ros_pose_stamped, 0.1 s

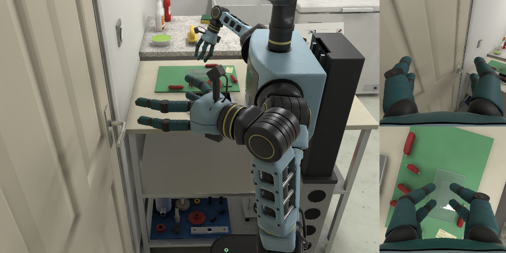R 257 -700 106, 40 14 -91, 31 -95 -1, 25, tips 19 -21 131, 19 20 131, -19 21 131, -19 -21 131. L 327 337 473, 78 -62 -7, -63 -78 -5, 112, tips 19 66 131, 19 -66 131, -19 -66 131, -19 66 131. Base. Camera 271 927 817, 2 -82 -57, -100 -2 -1
right_pose: {position: {x: 0.2566, y: -0.7004, z: 0.1065}, orientation: {x: -0.964, y: -0.151, z: -0.214, w: 0.038}}
right_gripper: {position: 0.0248}
right_thumb: {thumb_x: 0.0186, thumb_y: -0.0206, thumb_z: 0.1314}
right_index: {index_x: 0.0186, index_y: 0.0205, index_z: 0.1310}
right_middle: {middle_x: -0.0186, middle_y: 0.0208, middle_z: 0.1312}
right_ring: {ring_x: -0.0186, ring_y: -0.0209, ring_z: 0.1311}
left_pose: {position: {x: 0.3267, y: 0.3371, z: 0.4733}, orientation: {x: 0.684, y: -0.259, z: 0.649, w: 0.209}}
left_gripper: {position: 0.1117}
left_thumb: {thumb_x: 0.0186, thumb_y: 0.0661, thumb_z: 0.1310}
left_index: {index_x: 0.0186, index_y: -0.0661, index_z: 0.1310}
left_middle: {middle_x: -0.0186, middle_y: -0.0661, middle_z: 0.1310}
left_ring: {ring_x: -0.0186, ring_y: 0.0662, ring_z: 0.1310}
base: {forward: 0.0000, left: 0.0000, turn_left: 0.000}

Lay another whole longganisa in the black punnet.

right_pose: {position: {x: 0.2299, y: -0.7583, z: 0.0944}, orientation: {x: -0.972, y: -0.057, z: -0.228, w: 0.011}}
right_gripper: {position: 0.0247}
right_index: {index_x: 0.0186, index_y: 0.0199, index_z: 0.1309}
right_middle: {middle_x: -0.0186, middle_y: 0.0201, middle_z: 0.1308}
right_ring: {ring_x: -0.0186, ring_y: -0.0209, ring_z: 0.1310}
left_pose: {position: {x: 0.3267, y: 0.3368, z: 0.4733}, orientation: {x: 0.684, y: -0.259, z: 0.649, w: 0.209}}
